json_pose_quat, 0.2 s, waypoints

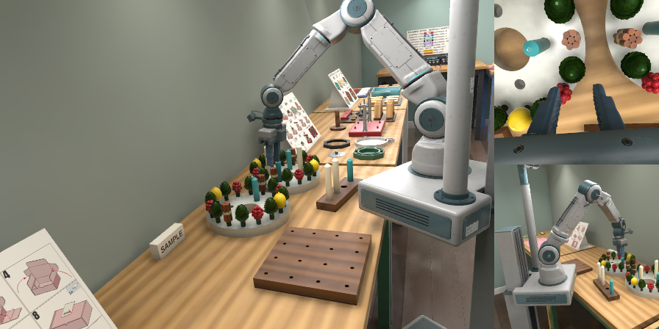R 475 296 165, 8 4 -100, 42 -91 0, 36. Base. Camera -548 968 559, 83 -46 -31, -52 -85 -12
{"arm": {"position": [0.475, 0.296, 0.165], "rotation": [0.011, -0.975, -0.217, -0.041], "gripper": 0.036}, "base": [0.000, 0.000, 0.000]}

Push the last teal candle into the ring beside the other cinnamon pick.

{"arm": {"position": [0.458, 0.246, 0.163], "rotation": [0.011, -0.975, -0.217, -0.039]}}
